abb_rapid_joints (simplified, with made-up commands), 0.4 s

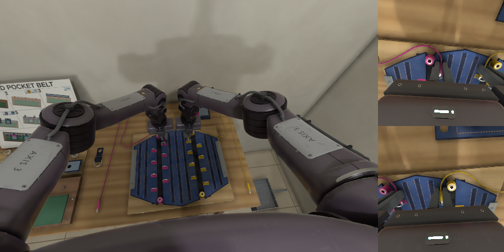R joints 69 1 -104 37 -63 0 128, 570 -52 872, 0 4 -100, 1 -100 -4, 8. L joints 72 3 -111 41 -60 5 134, 569 64 873, 0 -3 -100, 1 -100 3, 8. Torso joints 891. Base. Camera 131 -8 1590, 56 -7 -82, -12 -99 0
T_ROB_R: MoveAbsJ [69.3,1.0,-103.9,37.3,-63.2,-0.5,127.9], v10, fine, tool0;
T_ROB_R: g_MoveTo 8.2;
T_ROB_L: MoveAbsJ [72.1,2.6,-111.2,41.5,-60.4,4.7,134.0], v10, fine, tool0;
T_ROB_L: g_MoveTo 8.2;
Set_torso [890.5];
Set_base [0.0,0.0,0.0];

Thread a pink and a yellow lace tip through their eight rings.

T_ROB_R: MoveAbsJ [69.3,4.4,-103.0,45.1,-64.6,-4.6,131.5], v80, fine, tool0;
T_ROB_R: g_MoveTo 0.0;
T_ROB_L: MoveAbsJ [72.4,5.3,-110.4,48.1,-61.7,1.0,136.5], v80, fine, tool0;
T_ROB_L: g_MoveTo 0.0;
Set_base [0.1,-0.1,0.0];
